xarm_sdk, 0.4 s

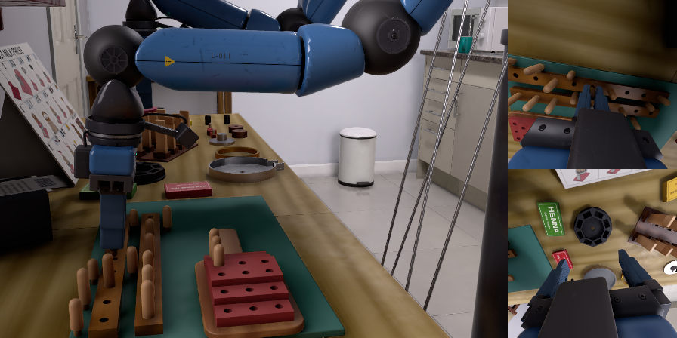R 582 -261 166, 0 0 -100, 0 -100 0, 94. L 626 194 53, 9 0 -100, -2 -100 0, 11. Base. Camera 569 869 316, -18 -95 -26, -98 18 0
right.set_servo_cartesian([582.5, -261.0, 165.8, 180.0, 0.1, 0.0])
right.set_gripper_position(850)
left.set_servo_cartesian([625.6, 194.3, 53.0, 180.0, -5.0, -1.3])
left.set_gripper_position(100)
base.move(0.0, 0.0, 0.0)

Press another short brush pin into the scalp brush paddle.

right.set_servo_cartesian([582.2, -261.1, 165.9, 180.0, 0.0, 0.0])
left.set_servo_cartesian([583.5, 234.0, 92.7, 180.0, -5.0, -1.3])
left.set_gripper_position(2)
base.move(-0.1, 0.0, 0.0)
